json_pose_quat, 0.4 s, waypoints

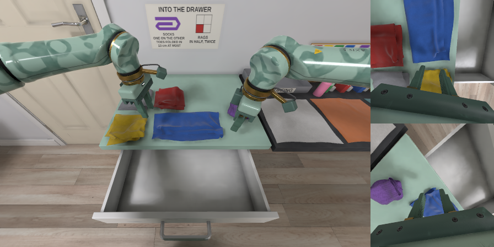R 532 -167 849, 4 10 -99, -91 41 1, 36. L 587 132 854, 1 -12 -99, -97 24 -4, 36. Base. Head 0 49. Camera 228 0 1193, 66 0 -75, 0 -100 0
{"right": {"position": [0.532, -0.167, 0.849], "rotation": [0.043, -0.541, 0.839, 0.034], "gripper": 0.036}, "left": {"position": [0.587, 0.132, 0.854], "rotation": [0.032, 0.613, -0.788, 0.048], "gripper": 0.036}, "base": [0.000, 0.000, 0.000], "head": [-0.001, 0.850]}

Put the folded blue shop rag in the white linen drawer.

{"right": {"position": [0.528, -0.159, 0.849], "rotation": [0.037, -0.726, 0.686, 0.009]}, "left": {"position": [0.604, 0.134, 0.854], "rotation": [0.035, 0.784, -0.619, 0.027]}}
